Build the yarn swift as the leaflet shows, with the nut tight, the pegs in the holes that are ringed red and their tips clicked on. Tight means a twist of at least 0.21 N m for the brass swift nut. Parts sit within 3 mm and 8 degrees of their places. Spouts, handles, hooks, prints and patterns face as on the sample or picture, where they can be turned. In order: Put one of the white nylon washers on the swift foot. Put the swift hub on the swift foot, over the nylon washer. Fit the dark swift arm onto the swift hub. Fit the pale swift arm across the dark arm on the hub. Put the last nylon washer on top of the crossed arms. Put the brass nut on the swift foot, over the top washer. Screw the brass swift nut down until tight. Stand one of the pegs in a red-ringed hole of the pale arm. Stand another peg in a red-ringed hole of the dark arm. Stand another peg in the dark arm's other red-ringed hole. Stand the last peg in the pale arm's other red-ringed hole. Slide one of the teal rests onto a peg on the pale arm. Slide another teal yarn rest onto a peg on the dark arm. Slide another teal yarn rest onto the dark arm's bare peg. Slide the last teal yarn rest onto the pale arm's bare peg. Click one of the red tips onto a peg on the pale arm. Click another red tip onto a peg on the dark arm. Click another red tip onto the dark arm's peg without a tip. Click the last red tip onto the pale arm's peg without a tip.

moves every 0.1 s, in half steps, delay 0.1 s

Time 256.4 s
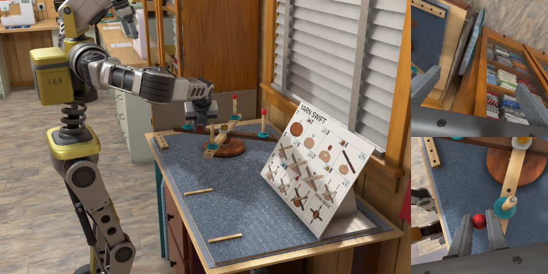C523 R491654631494586551599500512020e465588540 L416591750523597511457500590110e344576764

R542472502500518500500
R522500503500508500500
R508508502
hold
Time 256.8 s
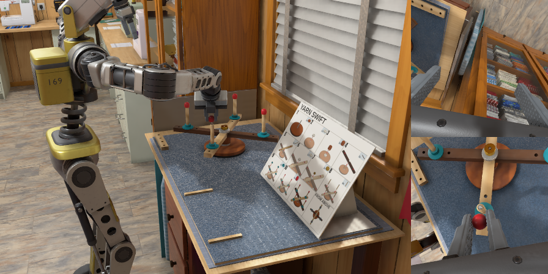C523 R501647632501586552600500497020e466587541 L416591750523597511457500590110e344576764

R500502500
hold
hold
R500500500500502500500
R500502506
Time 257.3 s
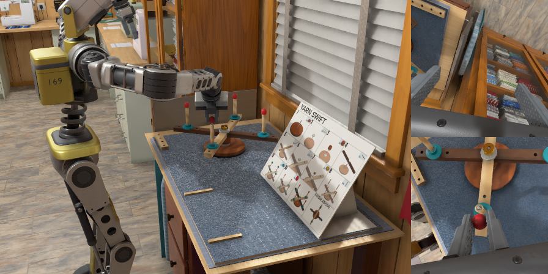C523 R501648632501586552600500497020e466587541 L416591750523597511457500590110e344576764

R501502518
R499506526
R499508526
R501510518
